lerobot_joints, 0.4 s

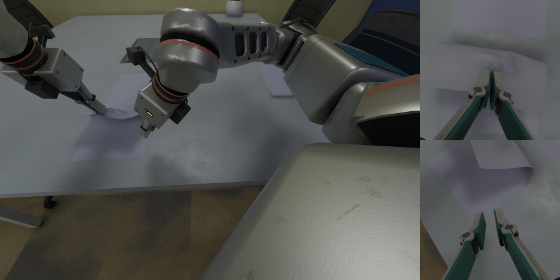R joints 121 49 -73 139 -149 109 35, 597 -168 87, 55 18 -81, 30 -95 0, 16. L joints 134 -2 -88 60 -113 88 -12, 770 -116 98, 25 -30 -92, -76 -65 0, 1. Torso joints 81. Camera 276 -58 388, 43 -48 -76, -74 -67 0
{"right_j1.pos": 121.2, "right_j2.pos": 48.8, "right_j3.pos": -73.0, "right_j4.pos": 139.2, "right_j5.pos": -149.0, "right_j6.pos": 109.1, "right_j7.pos": 34.9, "right_grip.pos": 11, "left_j1.pos": 134.3, "left_j2.pos": -2.1, "left_j3.pos": -88.3, "left_j4.pos": 59.8, "left_j5.pos": -112.9, "left_j6.pos": 87.6, "left_j7.pos": -12.0, "left_grip.pos": 1, "t1.pos": 81.4}

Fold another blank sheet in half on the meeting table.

{"right_j1.pos": 115.1, "right_j2.pos": 53.7, "right_j3.pos": -71.2, "right_j4.pos": 142.3, "right_j5.pos": -150.1, "right_j6.pos": 99.2, "right_j7.pos": 33.0, "right_grip.pos": 9, "left_j1.pos": 134.3, "left_j2.pos": -2.1, "left_j3.pos": -88.3, "left_j4.pos": 59.8, "left_j5.pos": -112.8, "left_j6.pos": 87.6, "left_j7.pos": -12.0, "left_grip.pos": 0, "t1.pos": 81.4}
